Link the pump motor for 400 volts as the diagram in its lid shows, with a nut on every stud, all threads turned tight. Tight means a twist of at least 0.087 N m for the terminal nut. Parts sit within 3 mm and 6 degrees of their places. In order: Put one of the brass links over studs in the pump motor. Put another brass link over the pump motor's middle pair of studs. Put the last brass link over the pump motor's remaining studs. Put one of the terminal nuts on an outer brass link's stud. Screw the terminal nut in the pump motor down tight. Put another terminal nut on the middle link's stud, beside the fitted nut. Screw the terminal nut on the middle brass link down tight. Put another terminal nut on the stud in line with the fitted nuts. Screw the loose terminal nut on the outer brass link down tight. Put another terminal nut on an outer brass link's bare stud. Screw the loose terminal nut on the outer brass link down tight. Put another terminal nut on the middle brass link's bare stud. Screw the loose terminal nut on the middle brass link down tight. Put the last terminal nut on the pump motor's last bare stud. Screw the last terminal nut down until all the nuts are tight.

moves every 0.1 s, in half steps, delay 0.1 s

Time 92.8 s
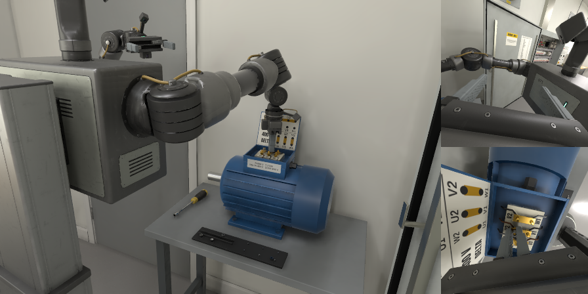C519 R550597533500600500478500403009e533515475 L448502503553507415415506448110e370548559

R498498499500614500500e500500500
R498498499500614500500e500500500
R498498499500616500500e500500500
R498498499499616502500e500500500
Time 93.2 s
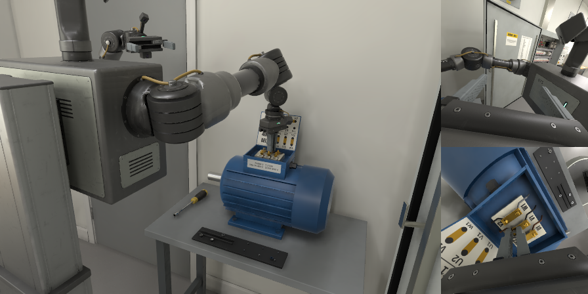C519 R550597533500600500412500452009e534515475 L448502503553507415415506448110e370548559

R498498499499614502500e500500500
R498498499500616500500e500500500
R498498499500616500500e500498500
R498498499500616500500e498496501
